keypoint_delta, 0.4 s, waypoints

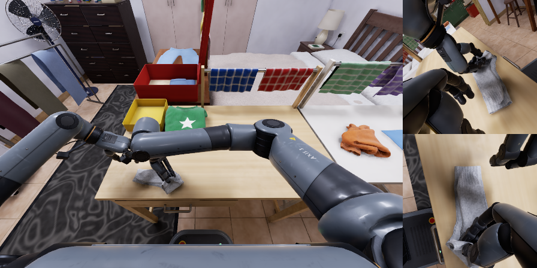R -132 521 207, 46 68 -57, -43 73 53, 0, tips 17 42 122, 24 57 124, 6 55 124, -13 51 121. L -296 494 282, 6 100 0, -100 6 -1, 56, tips 17 -10 124, 27 -82 124, 6 -83 125, -16 -83 121. Base. Head 0 50. Camera 1349, 0 77 64, 100 0 0

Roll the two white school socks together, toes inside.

R493501508502498500502498500t503522490i499485494m500494497r500501500 L500500500t500500500i500500500m500500500r500500500 B500500500
